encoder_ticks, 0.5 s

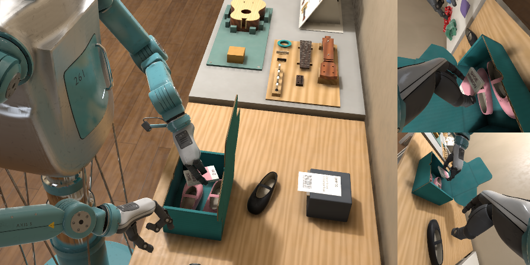R joints -21 74 -17 126 23 -10 7, 359 -268 952, 46 6 -88, 52 79 32, 32, tips 15 14 124, 15 79 126, 6 43 74. L joints 29 20 -65 109 8 -64 -1, 403 2 899, 38 18 -91, -42 91 0, 32, tips 15 -14 124, 15 -80 125, 6 -43 66. Torso joints 413. Base. Camera 580 -946 1801, -15 77 -62, 98 19 0
1813,2887,1849,3483,2308,1935,2128,32,15,14,124,15,79,126,6,43,74,2383,2280,1310,3285,2139,1322,2033,32,15,-14,124,15,-80,125,6,-43,66,413,0,0,2048

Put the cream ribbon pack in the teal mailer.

1812,2887,1850,3483,2308,1935,2128,32,15,15,124,15,79,126,6,43,74,2350,2269,1297,3196,2098,1415,2039,17,14,-20,123,15,-75,125,6,-44,65,413,0,0,2048
